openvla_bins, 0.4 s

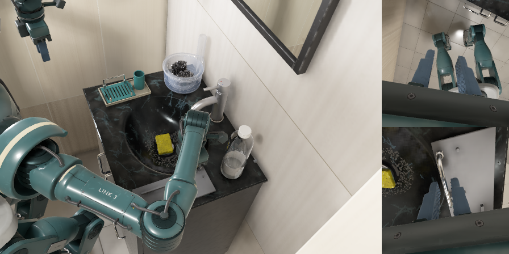R -5 119 1043, -10 63 77, 41 73 -55, 18. L -435 -219 997, -10 62 78, 54 69 -48, 34. Base. Camera 1758, 9 -62 -78

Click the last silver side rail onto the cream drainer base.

128 129 129 128 128 128 43 128 128 128 128 128 128 78 128 128 128
